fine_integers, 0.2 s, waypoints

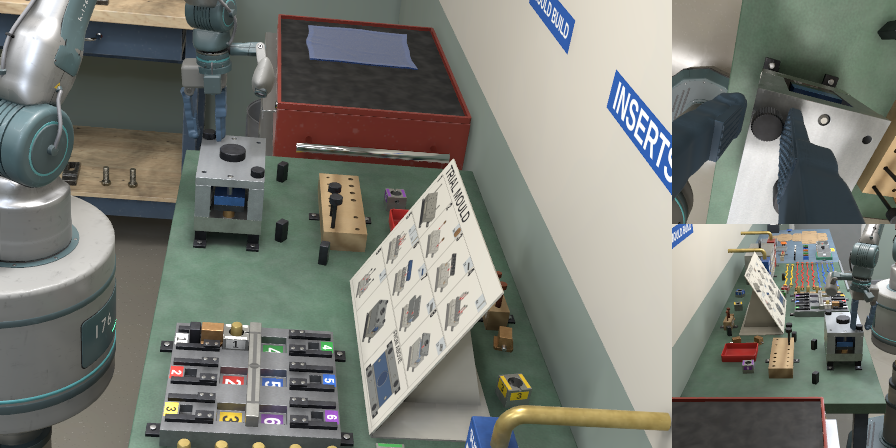R 207 493 156, 8 2 -100, 98 20 9, 32. Base. Camera 658 -1260 967, -10 87 -48, 98 17 11
20739,49322,15614,19563,23919,1101,3248,0,0,0

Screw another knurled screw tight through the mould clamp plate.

20700,49410,15575,18990,24288,1103,3834,-5,3,1
